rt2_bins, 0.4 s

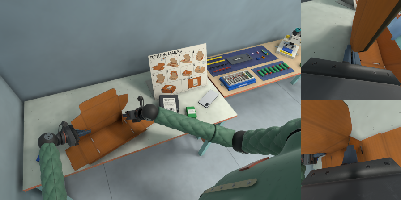R 752 23 75, 65 40 -65, 3 -87 -50, 0. L 784 242 52, 2 -91 -41, -100 -4 4, 3. Base. Camera 174 268 1007, 50 -37 -78, -55 -83 4

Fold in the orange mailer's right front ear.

0 75 99 137 92 145 133 255 128 128 128 128 128 128 255 128 128 128
